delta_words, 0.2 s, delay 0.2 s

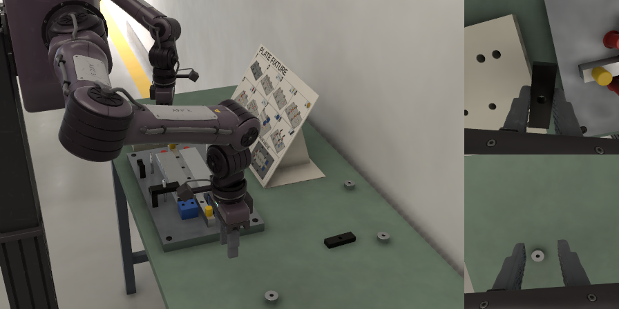R -6 796 997, 0 100 0, -34 0 94, 36. L -196 864 1681, 1 100 1, 0 1 -100, 24. Base. Camera 963, 0 50 86, 100 0 0

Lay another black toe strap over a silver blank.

R right 0 tipaway 0 L left 26 up 19 near 92 ccw 11 close 24 B500500500
